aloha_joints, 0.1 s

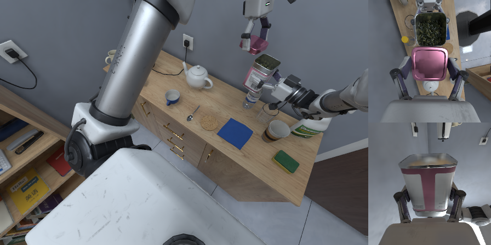R joints 123 -17 90 116 -84 -148, 628 86 308, 19 98 -1, -98 19 0, 73. L joints 136 -2 60 23 -82 72, 647 150 389, -10 -35 -93, -97 26 0, 81. Torso joints 697. Camera 109 43 673, 39 31 -87, 63 -78 0
[2.379, -0.040, 1.045, 0.396, -1.433, 1.256, 0.84, 2.146, -0.298, 1.572, 2.025, -1.467, -2.580, 0.76, 0.697]

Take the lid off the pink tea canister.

[2.309, 0.014, 1.039, 0.333, -1.414, 1.113, 0.62, 2.146, -0.298, 1.572, 2.025, -1.468, -2.579, 0.62, 0.697]
